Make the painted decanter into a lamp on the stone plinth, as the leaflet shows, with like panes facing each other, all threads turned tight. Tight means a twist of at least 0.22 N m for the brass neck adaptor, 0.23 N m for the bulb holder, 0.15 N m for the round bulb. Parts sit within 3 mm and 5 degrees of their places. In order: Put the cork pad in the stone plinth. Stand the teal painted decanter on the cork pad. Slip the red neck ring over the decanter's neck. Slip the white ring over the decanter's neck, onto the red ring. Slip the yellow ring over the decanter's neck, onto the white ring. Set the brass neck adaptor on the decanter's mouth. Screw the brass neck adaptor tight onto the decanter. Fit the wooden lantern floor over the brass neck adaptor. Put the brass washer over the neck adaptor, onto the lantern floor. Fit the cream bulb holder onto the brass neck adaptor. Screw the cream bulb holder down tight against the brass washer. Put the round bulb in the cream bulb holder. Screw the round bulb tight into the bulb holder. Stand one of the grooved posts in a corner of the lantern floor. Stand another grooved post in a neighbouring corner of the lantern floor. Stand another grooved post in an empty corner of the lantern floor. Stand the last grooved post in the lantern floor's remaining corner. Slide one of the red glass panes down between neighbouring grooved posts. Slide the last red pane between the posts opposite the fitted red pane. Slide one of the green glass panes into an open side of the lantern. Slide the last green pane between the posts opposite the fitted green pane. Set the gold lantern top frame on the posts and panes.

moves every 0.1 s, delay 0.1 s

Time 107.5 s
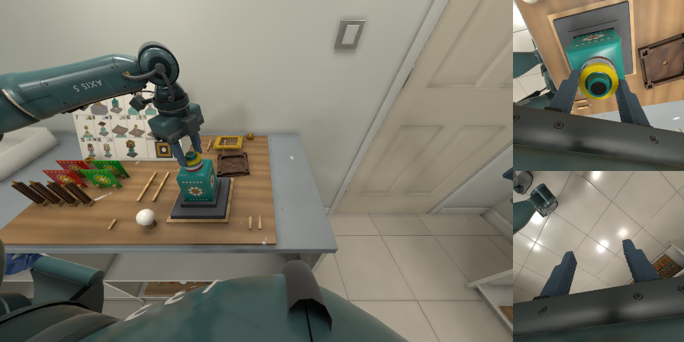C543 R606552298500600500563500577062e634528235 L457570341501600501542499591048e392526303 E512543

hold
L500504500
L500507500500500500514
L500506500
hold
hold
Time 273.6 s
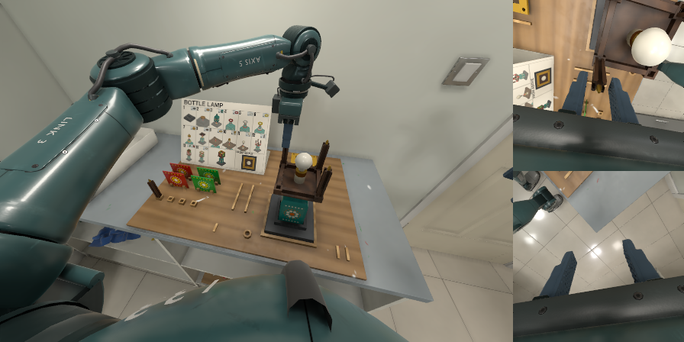C543 R606552298500600500563500577062e634528235 L521563353500600501476501403030e453519323 E512543

L478491502
L467505503
L457515503
L451520503
L450522503
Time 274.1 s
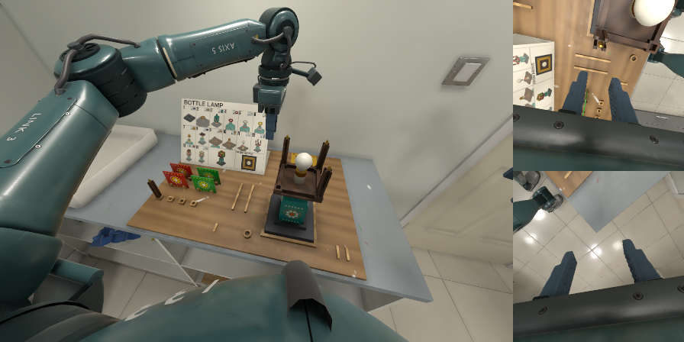C543 R606552298500600500563500577062e634528235 L507560354500600501476501403030e440518323 E512543

L451521503
L451522503e456510489
L450521503500499501500
L450521503
L450522503
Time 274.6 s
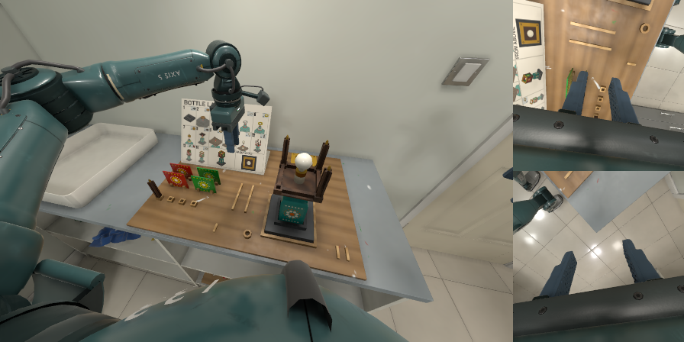C543 R606552298500600500563500577062e634528235 L480572355500600501476501403030e415525318 E512543

L450522503
L450521503
L450521503499499500500
L450521503
L450521503
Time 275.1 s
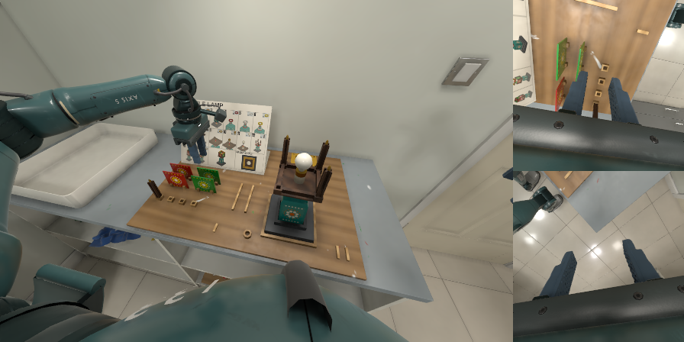C543 R606552298500600500563500577062e634528235 L453583357500600500477500403030e397532308 E512543

L450522503
L450521503e479505477
L450521503500499500500e482503479
L450521503
L451521503
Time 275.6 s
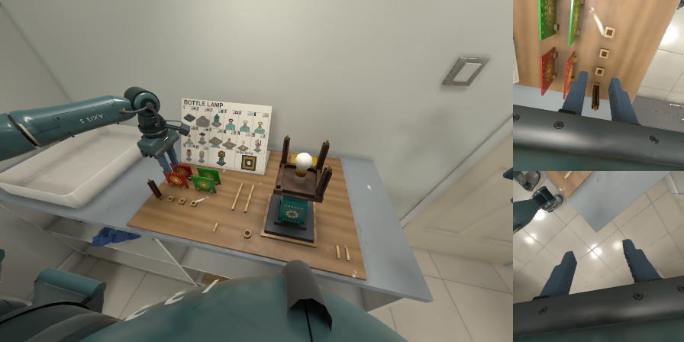C543 R606552298500600500563500577062e634528235 L427594358500600500478500403030e385535296 E512543

L453520503
L459518503
L469513502
L482507501
L493503500
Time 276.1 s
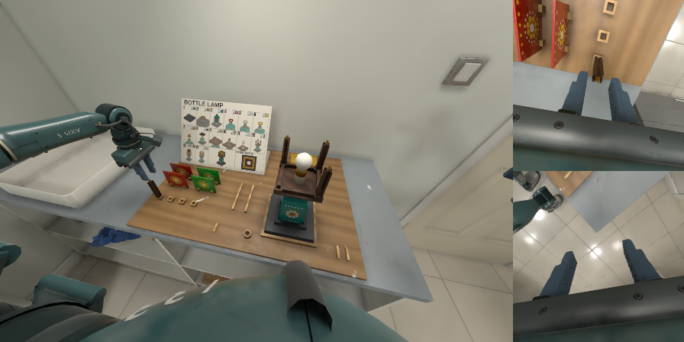C543 R606552298500600500563500577062e634528235 L404604360500600500478500402030e380538289 E512543

L499501500
hold
hold
L500508500500499500500
L500517500
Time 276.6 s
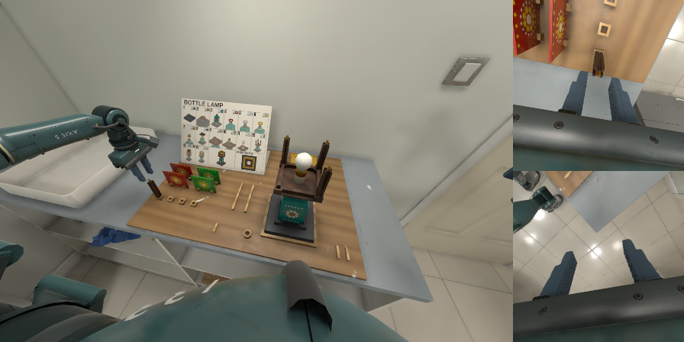C543 R606552298500600500563500577062e634528235 L402605360500600500478500402030e380539289 E512543

L500525501500499501500
L500528501
L500524500
L500517500
L500510500
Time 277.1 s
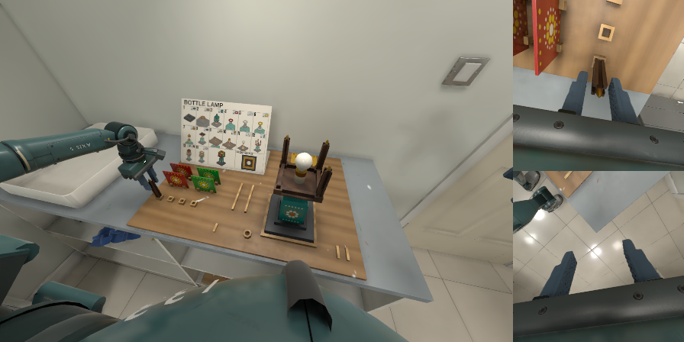C543 R606552298500600500563500577062e634528235 L402618360499600500479499402030e381542291 E512543

L500505500
hold
L500501500
L501501500500500500471
hold
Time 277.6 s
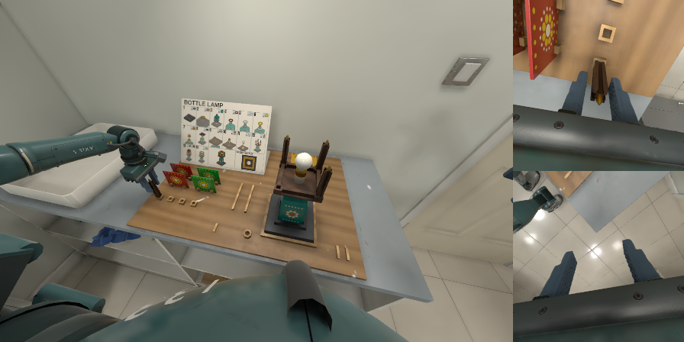C543 R606552298500600500563500577062e634528235 L402620360499600500479500402030e381542291 E512543

L500500500
hold
hold
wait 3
L500489500
L501477499
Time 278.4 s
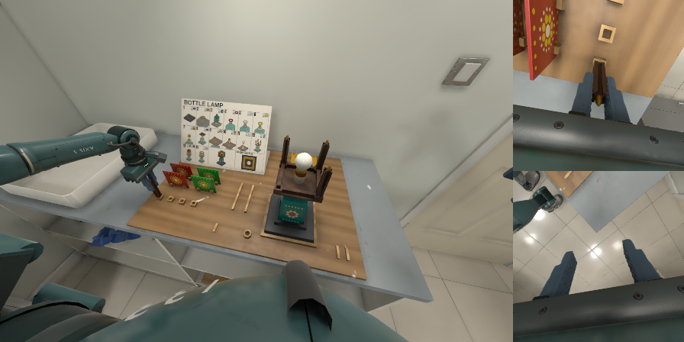C543 R606552298500600500563500577062e634528235 L402620360499600500479500402016e381543291 E512543

L506470498
L514469496
L527472492
L539476489e501492503
L546478487e503492506
